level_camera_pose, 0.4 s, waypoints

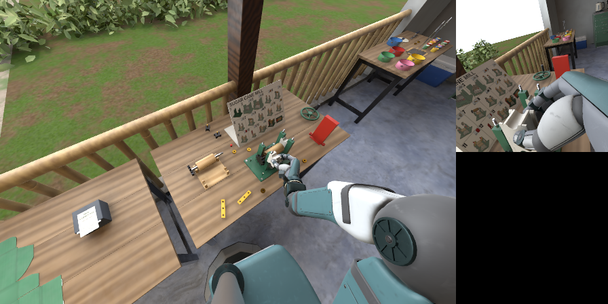R 218 600 348, -46 53 71, 83 -4 56, 23, tips 16 27 125, 20 65 126, 4 65 125. Base. Head 68 57. Camera 1628, 0 84 54, 100 0 0
R555650337454553571583496556023t500500500i500500500m500500500 B500500500 E500500

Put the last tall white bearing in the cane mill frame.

R554647351453551572581493558009t502520494i500485495m500495498
